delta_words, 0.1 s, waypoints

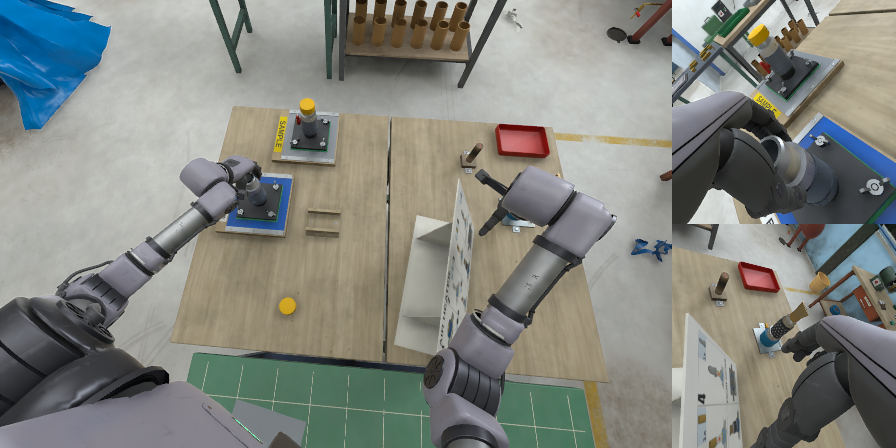R 367 607 252, -4 99 -13, 80 11 59, 96, tips 15 -12 123, 26 105 124, 5 106 125, -16 106 122, -40 102 103. L -255 782 431, -1 100 0, -35 -1 -94, 44, tips 15 -18 124, 23 -77 125, 5 -77 125, -11 -40 64, -27 -38 58. Base. Camera 924, 0 93 36, 100 0 0

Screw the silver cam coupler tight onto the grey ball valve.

R near 1t500500500i500500500r500500500 L left 2 down 2 near 2 cw 35 close 15t504455483i498525494m500524492r500500497l500500498 B500500500
